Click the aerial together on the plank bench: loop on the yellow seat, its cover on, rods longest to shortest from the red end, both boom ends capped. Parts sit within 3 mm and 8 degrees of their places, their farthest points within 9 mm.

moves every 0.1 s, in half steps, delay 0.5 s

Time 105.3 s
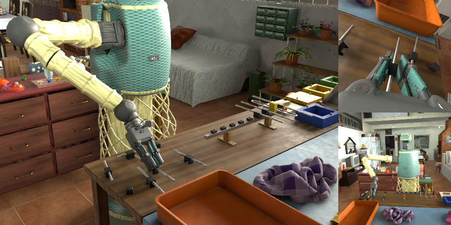C522 R484668545549565442423500436021e360560600

R563460550
R571462558
R579464564500502500500
R582468567
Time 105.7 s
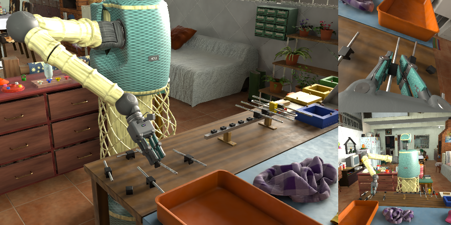C522 R486662547549565442424500435021e361555601

R584472568
R584476568
R584478568e594474491
R585480569
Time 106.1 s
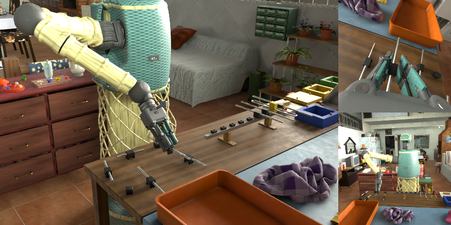C522 R498653557549565442423500436021e371548599

R587482569500502500500
R585484570
R585486570
R585486569
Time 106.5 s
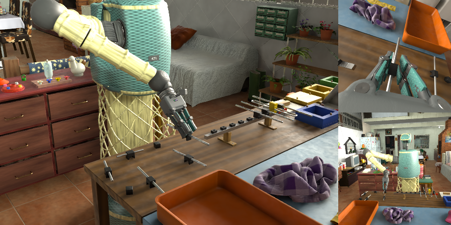C522 R516647572548566442423500436021e389543596

R585486569
R585490569499500497500
R585494570
R585496570500502500500e607498526
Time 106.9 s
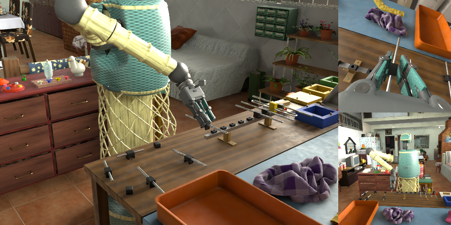C522 R535643587547566441422500437021e411538595

R584500568e605500529
R582504567e600506531
R576508565
R565514555
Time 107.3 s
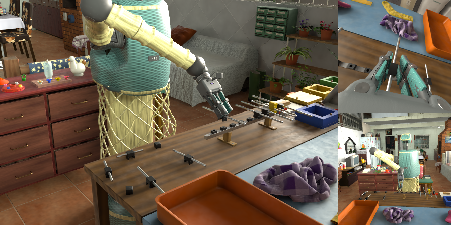C522 R556640605548565441422500437021e439537598

R553516543
R536518531501500498500
R523518521
R511516509
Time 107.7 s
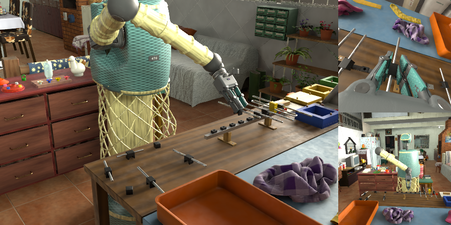C522 R575641620547566440421500438021e462538605

R504512502
hold
R499502502
hold
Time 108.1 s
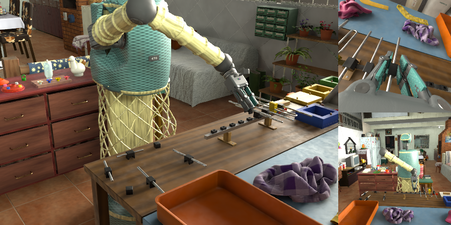C522 R585645629547566441421500439021e473543609

R500502500
hold
R500500500
hold
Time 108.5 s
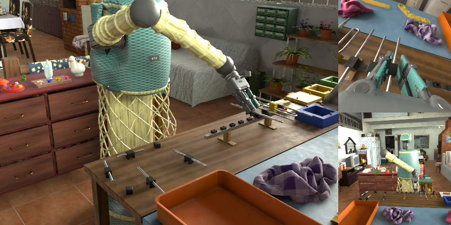C522 R586647629547565441421501438021e474544609

hold
hold
R500504500
R500510500
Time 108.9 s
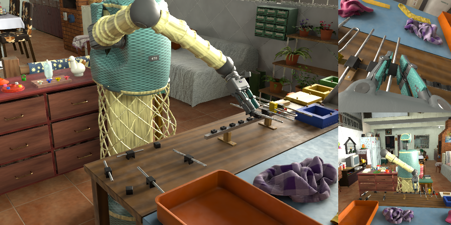C522 R586647629547565441421501438021e474544609

R500516500
R500516500
R500514500
R499514502
R500514500
R502514501
R500510500
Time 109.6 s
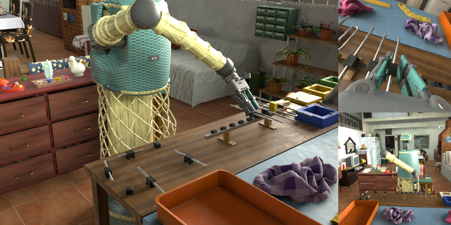C522 R586650629547566441421501438021e475546609

R500510500
R500512500499502502500
hold
hold
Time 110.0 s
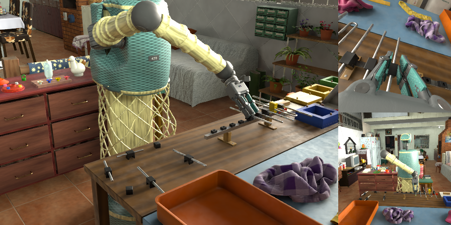C522 R586653629547565441421501438021e475548608

R500508500
R500504500
R500500500
R500496500
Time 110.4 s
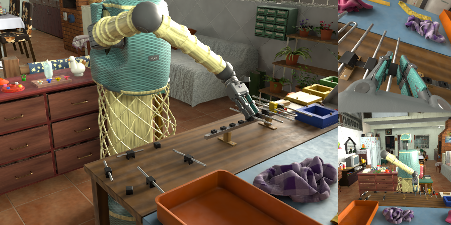C522 R586653629546565440421500439021e476548609

hold
hold
R500500500
hold
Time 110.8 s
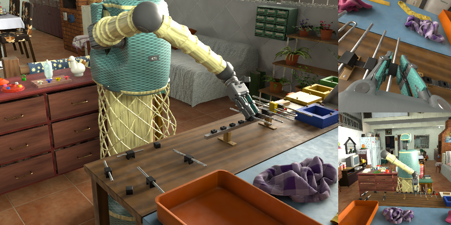C522 R586653629546565440421500439021e476548609

hold
hold
R500498500500500500521
hold
hold
R502496501
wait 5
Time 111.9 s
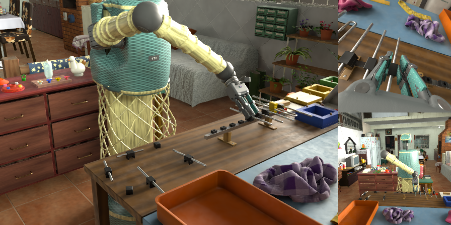C522 R586653629546565440421500439022e476548609

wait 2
R498500499
R497498501
R497490501
R496482500
R490476498
R482474492
